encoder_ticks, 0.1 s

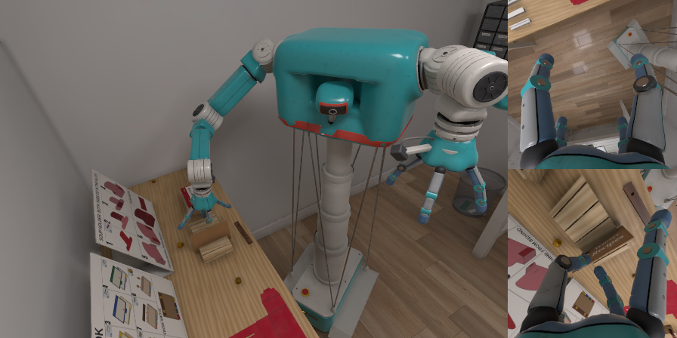R joints 43 37 -50 82 49 -90 -26, 487 -270 147, 4 -12 -99, 35 93 -10, 12, tips 0 -13 123, 92 0 112, 0 13 123, -94 0 110. L joints 67 74 -43 110 -81 107 -38, 410 336 472, 0 0 -100, 0 -100 0, 126, tips 0 73 123, 73 0 123, 0 -73 123, -73 0 123. Torso joints 663. Base. Camera 901 337 851, -61 -53 -59, -59 80 -11
2534,2467,1478,2982,2608,1028,1753,12,0,-13,123,92,0,112,0,13,123,-94,0,110,2811,2893,1564,3302,1132,3266,1618,126,0,73,123,73,0,123,0,-73,123,-73,0,123,663,0,0,2048

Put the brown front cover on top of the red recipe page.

2531,2452,1518,2934,2652,1046,1763,12,0,-13,123,96,0,108,0,13,123,-97,0,108,2811,2893,1564,3302,1132,3266,1618,126,0,73,123,73,0,123,0,-73,123,-73,0,123,663,0,0,2048
